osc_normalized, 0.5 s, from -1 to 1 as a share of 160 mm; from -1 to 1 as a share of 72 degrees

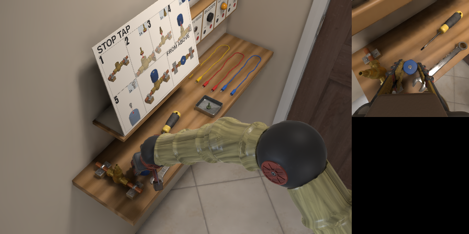R 537 -249 34, 32 -35 -88, -73 -68 0, 42. Camera 206 371 1040, 23 -63 -74, -93 -37 3

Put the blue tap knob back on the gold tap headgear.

[0.006, 0.010, 0.223, 0.003, 0.002, 0.007, 0.55]
